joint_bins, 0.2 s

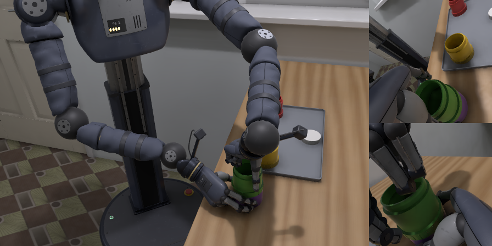R joints 26 2 -61 69 -15 -21 112, 537 176 23, 13 84 -53, 99 -15 0, 74, tips 15 2 125, 24 91 126, 6 92 125, -10 43 56, -22 42 51. L joints 68 16 -78 48 87 -113 -152, 539 180 99, 0 0 -100, 100 -9 0, 96, tips 15 8 124, 24 -102 125, 7 -103 125, -10 -40 65, -22 -40 57. Torso joints 813. Base. Camera 1180 -167 792, -78 23 -59, 34 94 -8

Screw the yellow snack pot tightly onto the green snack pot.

128 128 128 128 128 128 128 158 128 128 128 128 128 128 128 128 128 128 128 128 128 128 128 130 129 125 129 131 128 128 255 128 128 128 128 128 128 128 128 128 128 128 129 128 128 129 128 128 128 128
